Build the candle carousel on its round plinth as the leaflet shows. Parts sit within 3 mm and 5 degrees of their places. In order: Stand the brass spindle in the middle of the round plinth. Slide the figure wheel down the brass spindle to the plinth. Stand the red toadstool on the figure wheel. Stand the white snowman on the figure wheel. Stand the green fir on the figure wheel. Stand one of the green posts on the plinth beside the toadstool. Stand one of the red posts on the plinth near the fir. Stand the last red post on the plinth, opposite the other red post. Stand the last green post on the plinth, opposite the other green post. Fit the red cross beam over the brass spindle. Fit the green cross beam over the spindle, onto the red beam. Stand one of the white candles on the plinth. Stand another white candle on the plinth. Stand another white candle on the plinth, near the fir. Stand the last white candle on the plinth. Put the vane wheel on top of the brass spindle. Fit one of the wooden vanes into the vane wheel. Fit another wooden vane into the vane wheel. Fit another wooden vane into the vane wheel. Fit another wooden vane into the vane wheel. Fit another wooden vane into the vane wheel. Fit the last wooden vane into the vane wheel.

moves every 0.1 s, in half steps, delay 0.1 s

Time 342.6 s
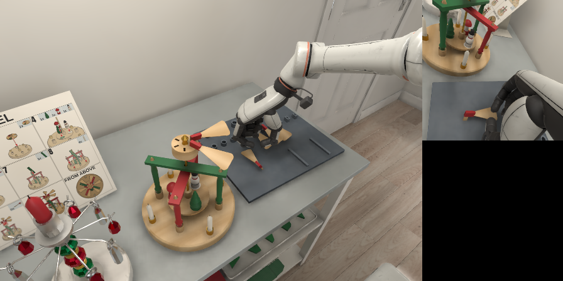C543 R536645399519598490402520506003t525549654i526585657m509561605r486557594l470556584e591541317

R495496481490470481500
R495498481491468480500
R495498478491468480500
R495500478494470479500
R497502479497470479500
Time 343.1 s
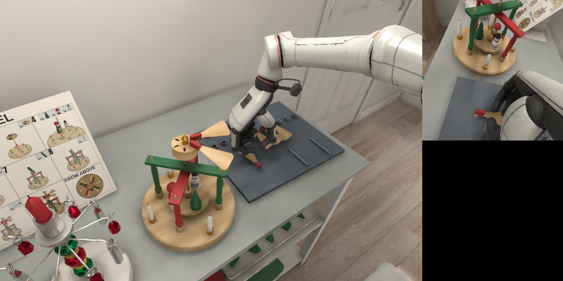C543 R536644393540591492410537476003t525549654i526585657m509561605r486557594l470556584e584546323

R495504478497468479500
R495506478497470479500
R498508480498476483500
R500510484500482487500
hold
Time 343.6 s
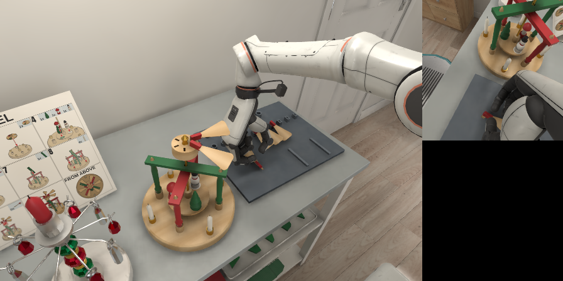C543 R536646389555583503427551455003t525549654i526585657m509561605r486557594l470556584e577548323

R500502497
R503498500500500500500
hold
R501498498
hold
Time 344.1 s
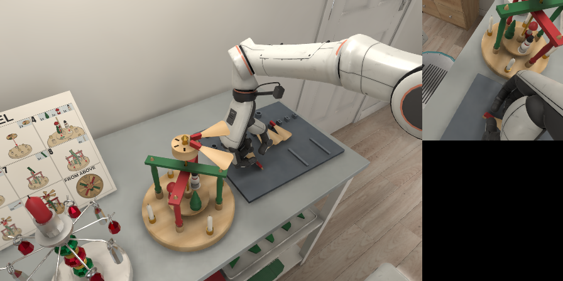C543 R536646389556583504428551454003t525549654i526585657m509561605r486557594l470556584e576548323

hold
hold
hold
hold
hold
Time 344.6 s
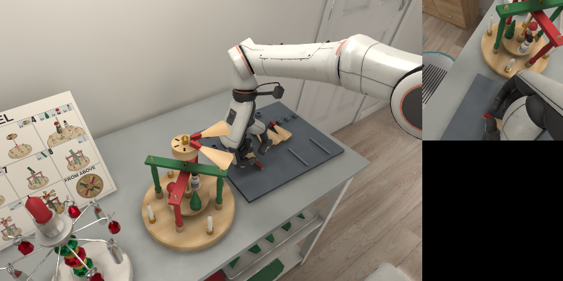C543 R536646389556583504428551454003t525549654i526585657m509561605r486557594l470556584e576548323

hold
hold
hold
hold
hold
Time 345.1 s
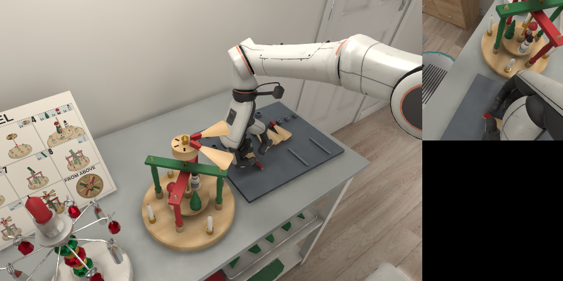C543 R536646389556583504427551454003t525549654i526585657m509561605r486557594l470556584e576548323

hold
hold
hold
hold
hold
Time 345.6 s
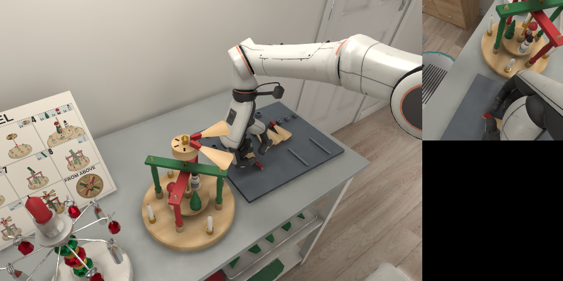C543 R536646389556583504427551454003t525549654i526585657m509561605r486557594l470556584e576548323

hold
hold
hold
Rt500499500i500501500
R501490498502500501500t500498500i499502500
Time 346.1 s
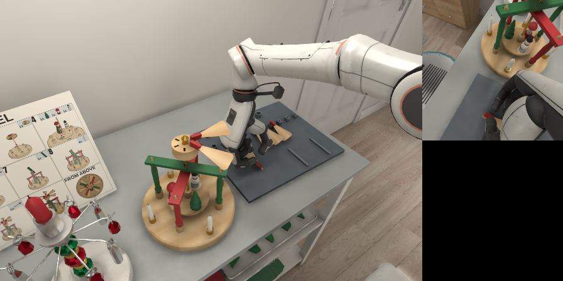C543 R536646389556583504427551454003t525549654i526585657m509561605r486557594l470556584e576548323

R501484496506498502500
R502488494511498506500
R504500495512498507500
R504510495511498506500
R503516497507498504500
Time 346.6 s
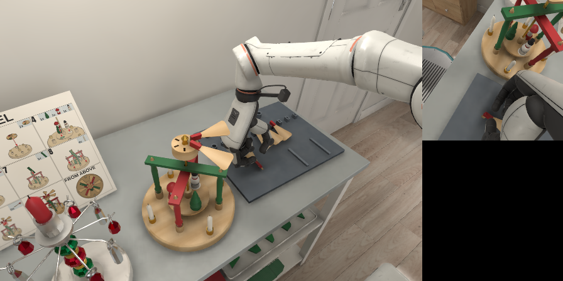C543 R536645388552584512426552457006t525547654i525587657m509561605r486557594l470556584e580544318

R503510497
R503502500502500501500
hold
hold
hold
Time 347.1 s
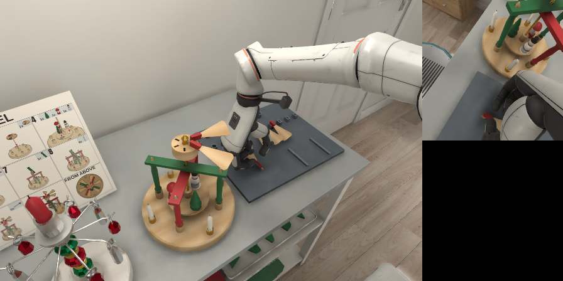C543 R536647389552585513426552458006t525547654i525587657m509561605r486557594l470556584e580544317

hold
hold
hold
R503514497
R504528498
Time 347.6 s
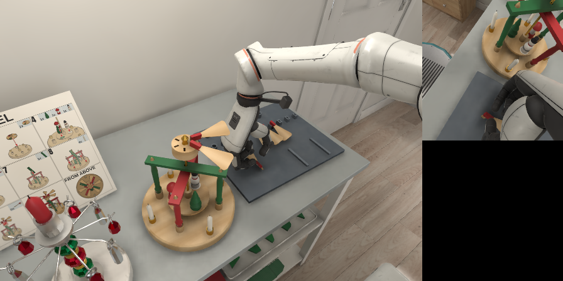C543 R536648388552585513426552458006t525547654i525587657m509561605r486557594l470556584e580544317

R503532500
R503524500
R501514498
hold
hold
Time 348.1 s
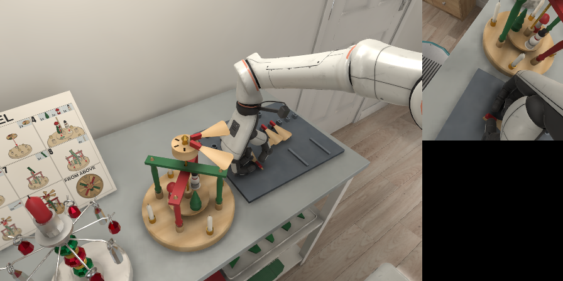C543 R536654389552585513426552458006t525547654i525586656m509561605r486557594l470556584e579545319

hold
Rt500504500i500498500
Rt500506500i501495500
hold
Ri501495500
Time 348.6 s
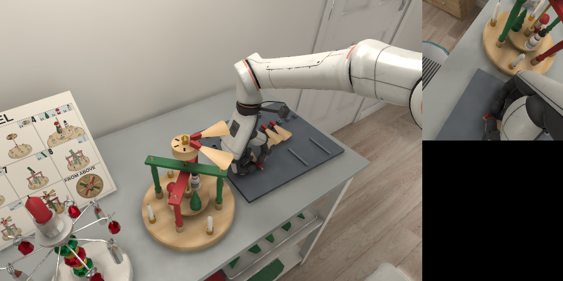C543 R536654389552585513426552458000t525552654i526582657m509561605r486557594l470556584e579545319

Rt500502500i500495500
Rt500502500i500495500
Rt500503500i500495500
Rt500504500i501495500
Rt500501499i500498499r500500499
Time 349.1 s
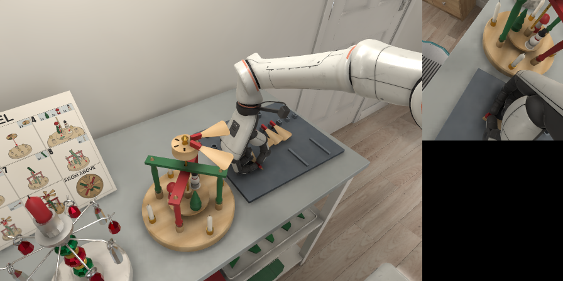C543 R536654388552585513426552458000t525554655i526577658m509561605r486557594l470556584e579545319

Rt500503498i500497497m500501497r500501497l500500498
Rt501505496i501495496m500500495r500500496l501500496
Rr500500496
Rt501506497i501494497m500500495r500500496l501501496
Rm500500496r500500496l501501496
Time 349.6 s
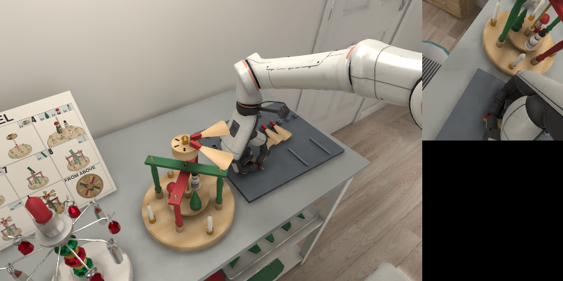C543 R536654389552585513426552458000t525553654i526577657m509562599r486557589l470556580e579545319

Rm500500496r500501496
Rm500500496r500501496l500501497
Rm500500496r500501496l500501497
R503496500m500500496r500501496l500501497
R501482498m500501496r500501496l500501497
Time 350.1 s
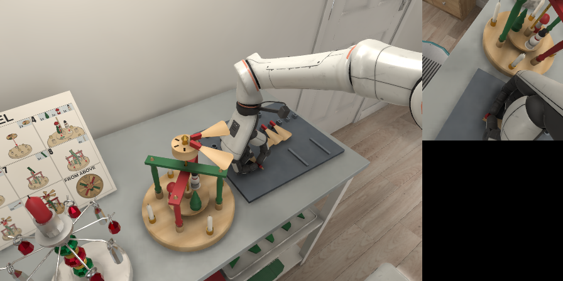C543 R536654389552585513426552458000t525553654i526577657m509562593r486558583l470558575e579545319

R501466498
R501448498m500502498r499502498l500501498
R501432498
R500412500
R501402498m500500499r500502499
